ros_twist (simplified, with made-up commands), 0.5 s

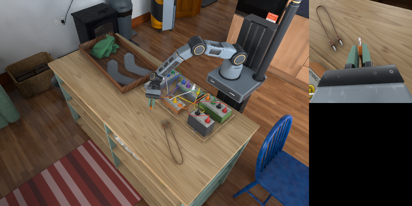R 669 -171 81, 67 52 -53, 62 -78 1, 13. Base. Camera 1293 562 1171, -44 -50 -74, -75 66 1

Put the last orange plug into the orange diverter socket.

twist: {linear: {x: -0.024, y: 0.045, z: 0.226}, angular: {x: -0.25, y: 0.31, z: 0.01}}
gripper: {position: 0.000}
cmd_vel: {linear: {x: 0.000, y: 0.000}, angular: {z: 0.000}}
